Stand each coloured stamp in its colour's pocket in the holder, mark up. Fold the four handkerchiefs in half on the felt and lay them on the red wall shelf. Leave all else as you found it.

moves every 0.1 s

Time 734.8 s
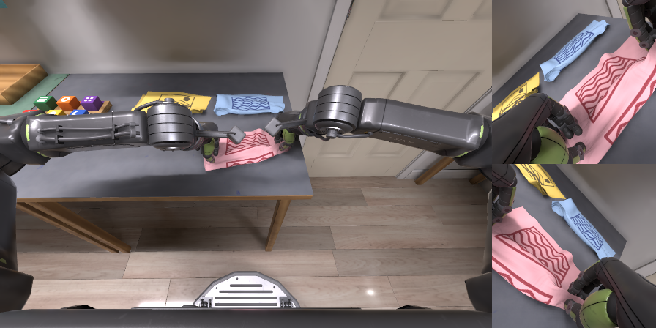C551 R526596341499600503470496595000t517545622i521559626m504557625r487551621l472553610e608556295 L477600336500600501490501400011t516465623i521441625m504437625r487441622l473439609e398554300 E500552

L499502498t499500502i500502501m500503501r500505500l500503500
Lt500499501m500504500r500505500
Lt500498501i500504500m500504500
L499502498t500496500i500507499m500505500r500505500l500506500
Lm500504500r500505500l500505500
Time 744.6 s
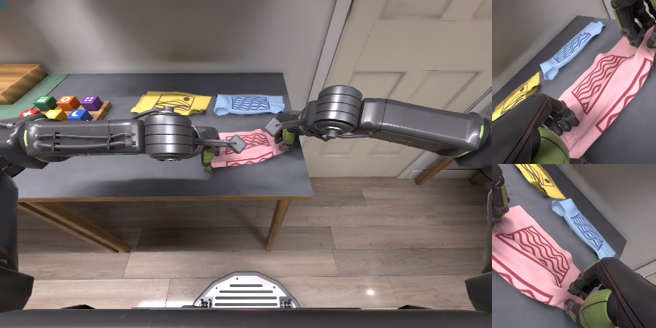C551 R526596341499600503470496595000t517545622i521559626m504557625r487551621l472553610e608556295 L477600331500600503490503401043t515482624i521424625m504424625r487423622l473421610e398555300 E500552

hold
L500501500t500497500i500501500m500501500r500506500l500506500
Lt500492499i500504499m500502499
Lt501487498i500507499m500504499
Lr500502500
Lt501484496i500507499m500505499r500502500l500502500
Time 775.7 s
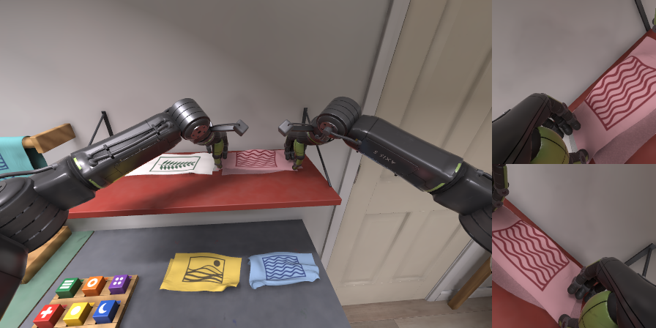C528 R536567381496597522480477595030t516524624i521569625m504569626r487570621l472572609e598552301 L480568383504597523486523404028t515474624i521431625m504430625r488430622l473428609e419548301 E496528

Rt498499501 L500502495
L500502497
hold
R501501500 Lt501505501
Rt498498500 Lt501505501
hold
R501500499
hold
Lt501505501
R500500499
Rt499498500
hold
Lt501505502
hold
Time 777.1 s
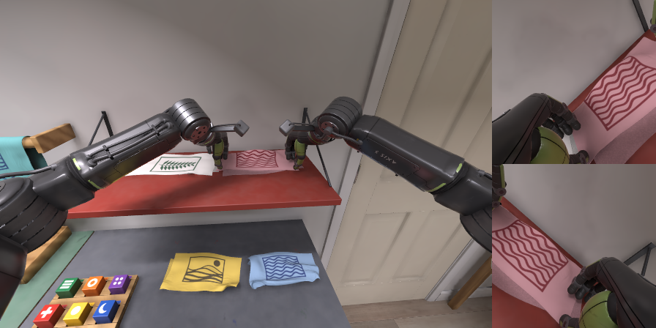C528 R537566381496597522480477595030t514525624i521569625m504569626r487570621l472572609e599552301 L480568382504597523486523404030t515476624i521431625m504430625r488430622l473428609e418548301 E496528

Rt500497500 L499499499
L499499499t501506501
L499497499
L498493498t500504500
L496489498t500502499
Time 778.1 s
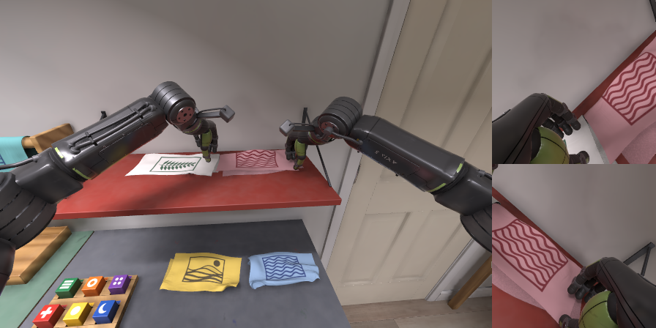C528 R537567381496597522480478595030t515524624i521569625m504569626r487570621l472572609e599552300 L472562383502598519487519403031t515476625i521431625m504430625r488430622l473428609e416545299 E496528

L463496502495500501500
L463499502495500501500
L464501501496500500500
L464502500496500500500e488499494
L466503499496500501500
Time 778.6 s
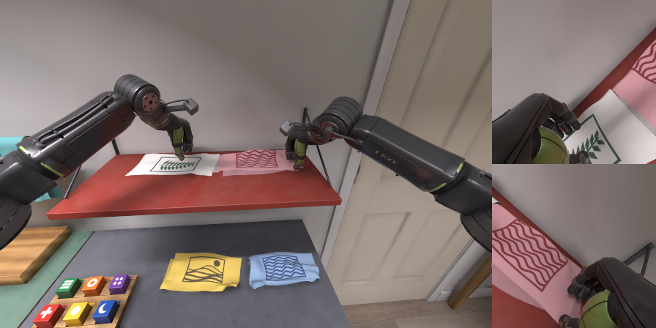C528 R537567381496597522480478595030t515524624i521569625m504569626r487570621l472572609e599552300 L450562384501600509486509401031t515476625i521431625m504430625r488430622l473428609e409545296 E496528

L471505499497500501500
R500499498t500499500 L478508499497500501500
L485509499
R500500499 L492509499
L497508498500500500500
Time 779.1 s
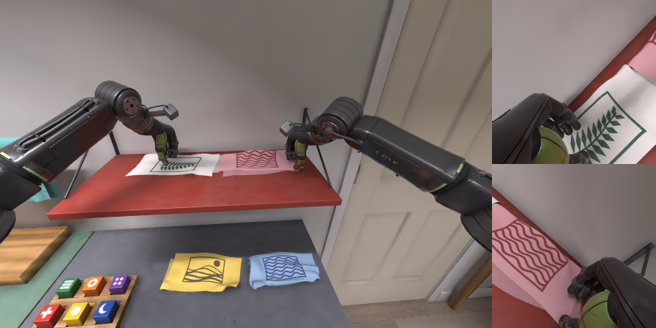C528 R537567381496597522480478595030t515524624i521569625m504569626r487570621l472572609e599552300 L440567384500600505486505401031t515476625i521431625m504430625r488430622l473428609e405548294 E496528

L500505498
L501504499
R500499499
hold
R500500499
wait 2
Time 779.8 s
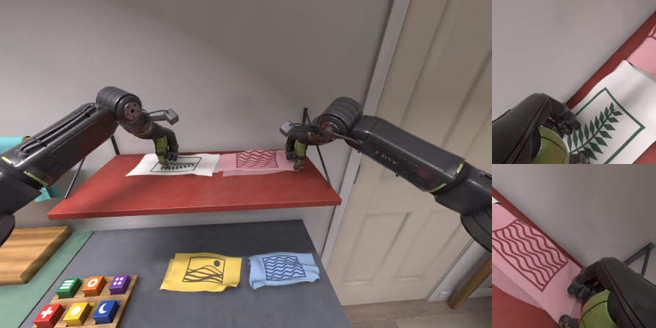C528 R537567381496597522480477595030t515524624i521569625m504569626r487570621l472572609e599552300 L440569384500600505486505401031t515476625i521431625m504430625r488430622l473428609e404549294 E496528

hold
hold
L501499499
hold
Rt501500501
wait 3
R499500499 L500500499
Rt500499500
R500500499 L500500499
Rt500499499 L500501499
hold
Lt501499500
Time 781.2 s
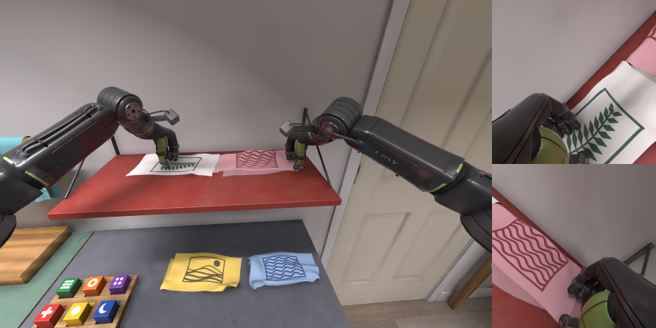C528 R537567381496597522480478595030t515525624i521569625m504569626r487570621l472572609e599552300 L440569384500600505486505401031t515476624i521431625m504430625r488430622l473428609e404549294 E496528

hold
Rt500499500
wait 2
L499500499
R500500499 L496500500500499500500
Rt500499501 L493500500500498500500
L492500500500498500500
L492500500500498500500
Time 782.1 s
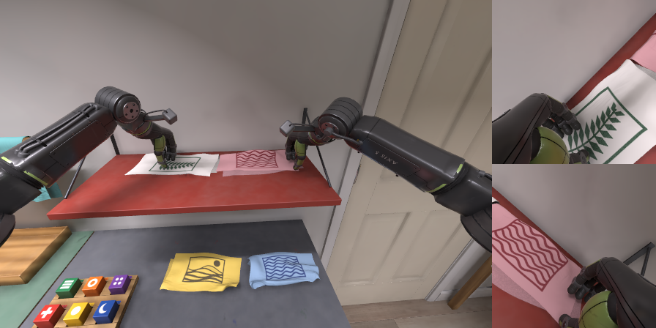C528 R537567381496597522480477595030t515525624i521569625m504569626r487570621l472572609e599552300 L437569384500600505488505401030t516475624i521431625m504430625r488430622l473428609e404549294 E496528

L492500500501498500500
L493500500501498500500
L493500500t499501500
L492501500500498500500
L492501501t498501500
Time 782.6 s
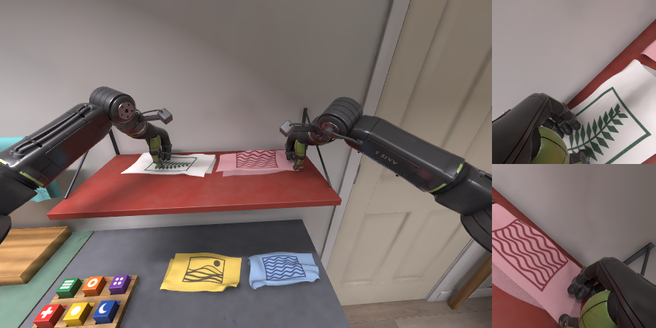C528 R537567381496597522480477595030t515525625i521569625m504569626r487570621l472572609e599552300 L434569385500600505492505400029t516475624i521431625m504430625r488430622l473428609e403549294 E496528

R499500499 L493500501500498500500
Rt499498500 L493500500
L494500500500499500500
R500500499 Lt499502500
hold
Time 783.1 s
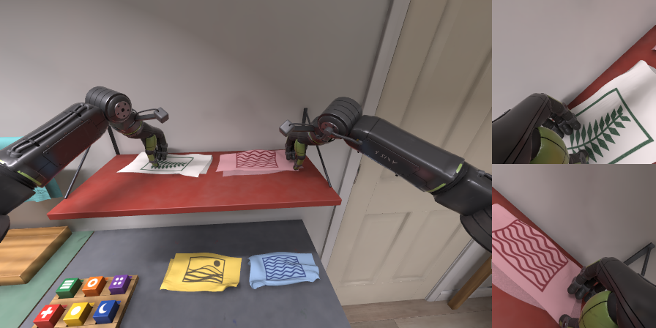C528 R537567381496597522480477595030t515524624i521569625m504569626r487570621l472572609e599552300 L431569386500600505494505400030t515475624i521431625m504430625r488430622l473428609e403549293 E496528

hold
L500498498
L500496498t499501500
L500492498t499501500
L502489498t500499500
Rt500499500 L507488496501500500500
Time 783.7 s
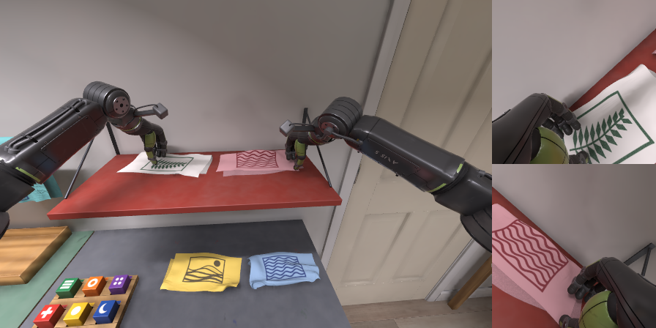C528 R537567381496597522480478595030t515524624i521569625m504569626r487570621l472572609e599552300 L431566385500600505494505400031t514476624i521431625m504430625r488430622l473428609e404548293 E496528

L512489494502501500500
L519491490504502500500t501500500
L526494487505502499500
L531497485505502499500
L534499484505502499500
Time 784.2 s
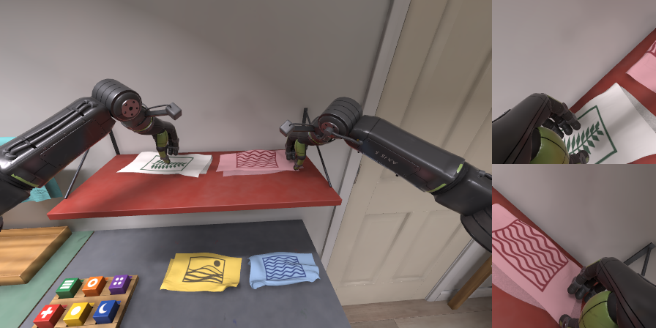C528 R537567381496597522480478595030t515524624i521569625m504569626r487570621l472572609e599552300 L444563380501599513491513401030t515476624i521431625m504430625r488430622l473428609e402548292 E496528

L535499484505503499500
L534499484505503499500e501502501
L531501486505502499500e503500502
L526503488504502500500
L519505491503502500500
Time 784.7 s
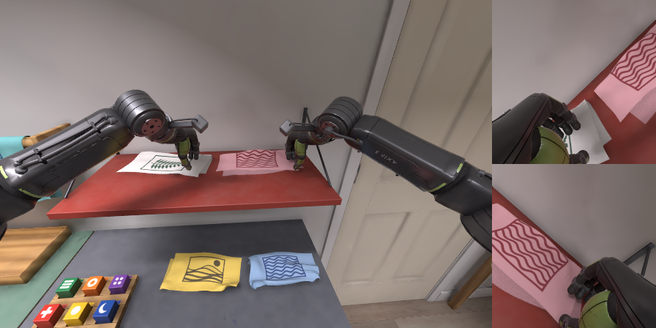C528 R537566381496597522480478595030t515524624i521569625m504569626r487570621l472572609e599552300 L461564373502598522487522403030t515476624i521431625m504430625r488430622l473428609e402549293 E496528

Rt500499501 L512506494502501499500
L505508496
L501508498
Rt500499500 L500506499
R500499499 L500504499
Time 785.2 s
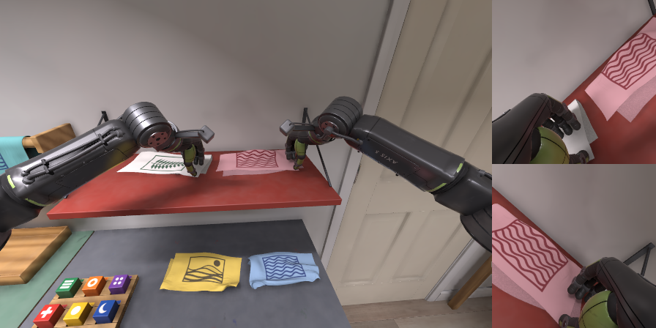C528 R537566381496597522480478595030t515524625i521569625m504569626r487570621l472572609e599552300 L463568373503597523487523404030t515476624i521431625m504430625r488430622l473428609e402552293 E496528

hold
R500500499
hold
hold
Lt500501501
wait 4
Lt500502500
hold
hold
Rt499499500 L500501501
L501500503
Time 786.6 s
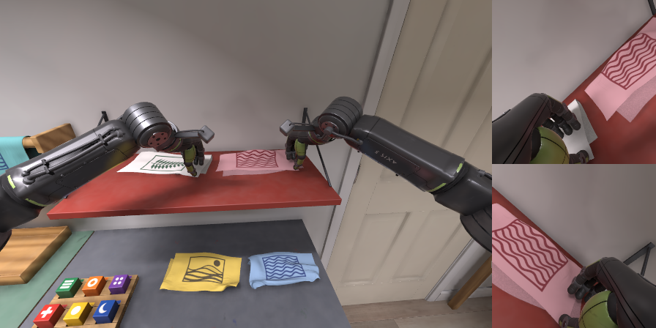C528 R537566382496597522480478595030t515524624i521569625m504569626r487570621l472572609e599552301 L463568373503597523487523404030t515476624i521431625m504430625r488430622l473428609e402552293 E496528

L502500504
L503500505
L503500505
L503500505
L503499505
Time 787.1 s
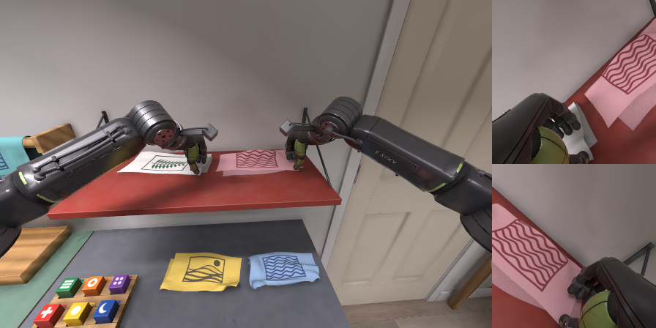C528 R537566382496597522480478595030t515524624i521569625m504569626r487570621l472572609e599552301 L465568376503597522487523404031t515477624i521431625m504430625r488430622l473428609e405552295 E496528

L503499505
L503499505
L503499505t501500500
L504499504t501499500
L503499504
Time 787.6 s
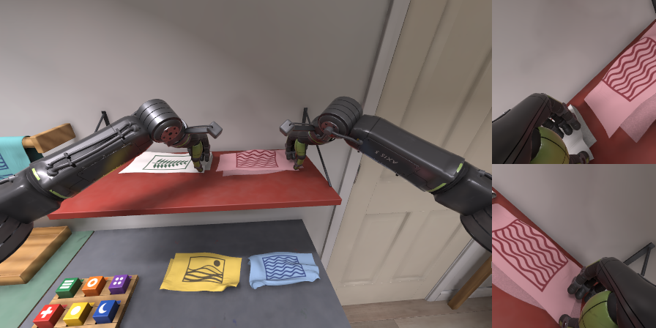C528 R537566381496597522480478595030t515524624i521569625m504569626r487570621l472572609e599552300 L467568379503597522487523404031t515477625i521431625m504430625r488430622l473428609e408551297 E496528

L502499503
hold
hold
hold
L500498499
L500496499
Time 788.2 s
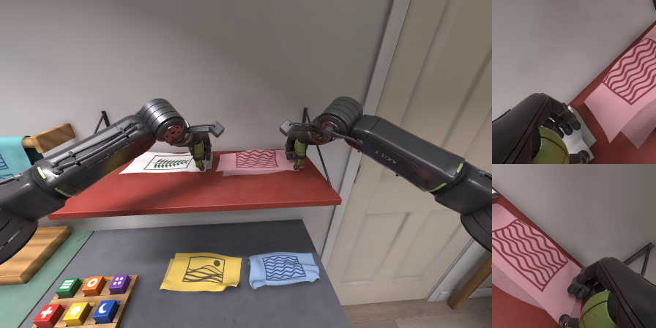C528 R537566381496597522480478595030t515524624i521569625m504569626r487570621l472572609e599552300 L467567380503597523487523404030t515476625i521431625m504430625r488430622l473428609e409551297 E496528

L501493498
L502491498
L507490496501500500500
L513491494
L521493492502500500500
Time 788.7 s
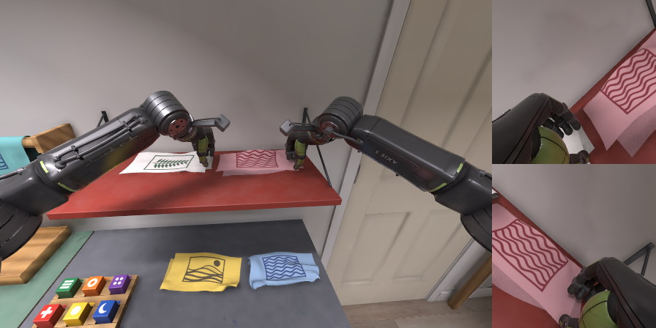C528 R537566381496597522480478595030t515524624i521569625m504569626r487570621l472572609e599552300 L471563378503597524487524404030t515476625i521431625m504430625r488430622l473428609e411549298 E496528

L526496490502500500500
L526500490502500500500
L524502491502501499500
L518505493502500499500
Rt500498500 L512507494
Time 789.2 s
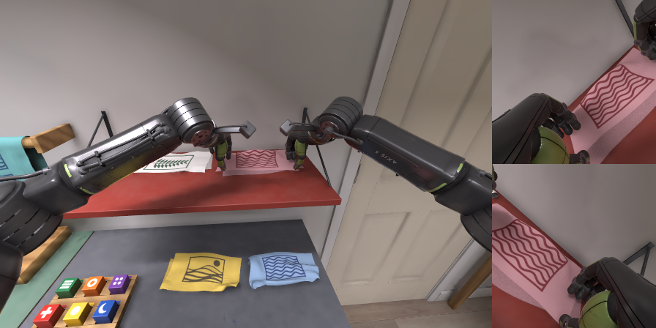C528 R537566381496597522480478595030t515524624i521569625m504569626r487570621l472572609e599552300 L484564375504596527487528405030t516476625i521431625m504430625r488430622l473428609e416549300 E496528

L504507497t499500500
L500506498
L499505499
L499503499
hold
hold
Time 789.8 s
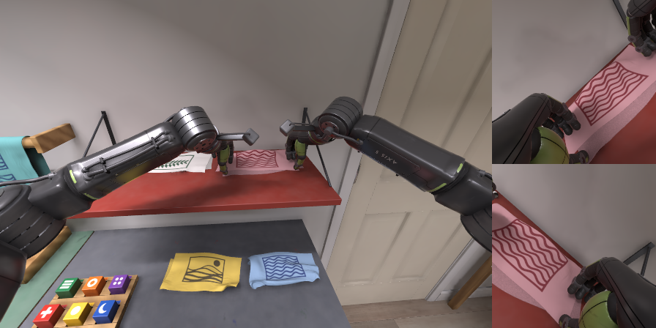C528 R537566381496597522480477595030t515524624i521569625m504569626r487570621l472572609e599552300 L485567374504596527487528405030t515475624i521431625m504430625r488430622l473428609e417551301 E496528

hold
L499500499t501500500
L499501499
hold
Rt500499501 L500501500t500501500
L500501500
R499500499
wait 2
L499501500
Rt500498500 L497501501
L495502501
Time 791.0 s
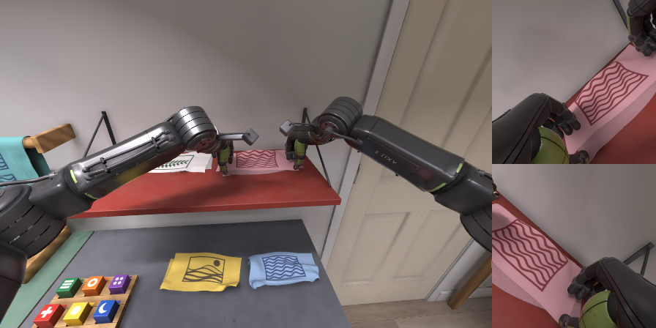C528 R537566382496597522480477595029t515525625i521569625m504569626r487570621l472572609e599552301 L484568375504596527487527405030t515476624i521431625m504430625r488430622l473428609e417551301 E496528

L495502501
L495501501
R499499499 L494501502t499502501
R499500499 L494501502t498502501
L494501501
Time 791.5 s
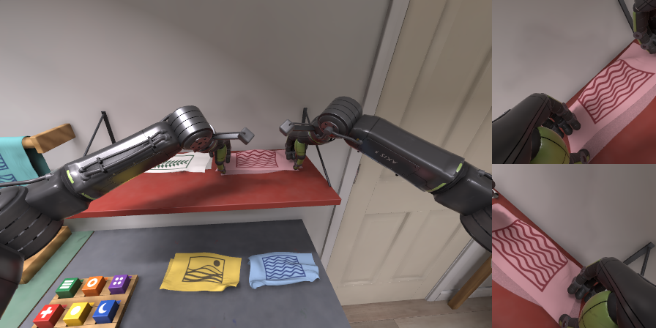C528 R537566382496597522480477595030t515524624i521569625m504569626r487570621l472572609e598552301 L482568376504596527487527405029t517475624i521431625m504430625r488430622l473428609e416552301 E496528

L494502501
L494502501t497503500
L494502501t496504500
Rt499498500 L494502501
L495501501t496504500
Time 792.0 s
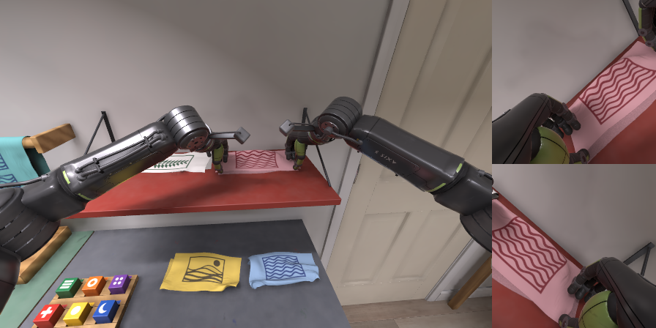C528 R537566382496597522480477595030t516524624i521569625m504569626r487570621l472572609e598552301 L480568377504596527487528405029t516475624i521431625m504430625r488430622l473428609e414552300 E496528

L496501500t496504500
hold
hold
hold
R499499500 L498501500t497504501
R499500502 L498501502
